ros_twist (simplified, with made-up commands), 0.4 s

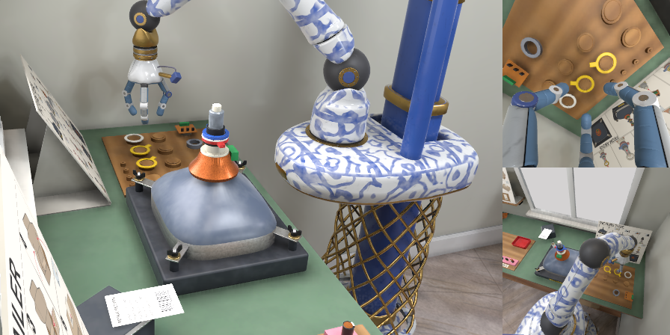R 497 -235 126, 0 1 -100, 98 21 0, 61, tips 0 -38 147, 33 19 147, -33 19 147. Base. Camera 819 1152 711, -37 -81 -46, -92 38 8

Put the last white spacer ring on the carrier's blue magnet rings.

twist: {linear: {x: 0.021, y: -0.177, z: -0.154}, angular: {x: 0.00, y: 0.01, z: -0.11}}
gripper: {position: 0.060}
thumb: {thumb_x: 0.000, thumb_y: 0.000, thumb_z: 0.000}
index: {index_x: 0.000, index_y: 0.000, index_z: 0.000}
middle: {middle_x: 0.000, middle_y: 0.000, middle_z: 0.000}
cmd_vel: {linear: {x: 0.000, y: 0.000}, angular: {z: 0.000}}
